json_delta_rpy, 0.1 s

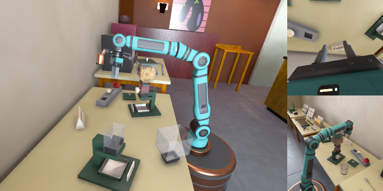R 785 58 274, 11 23 -97, -40 90 17, 51. Camera 706 1036 600, -11 -90 -42, -99 8 9

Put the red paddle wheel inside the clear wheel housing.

{"arm": {"position": {"x": 1.8, "y": -23.0, "z": -3.8}, "rotation": {"roll": -1.0, "pitch": 0.9, "yaw": -2.3}}}
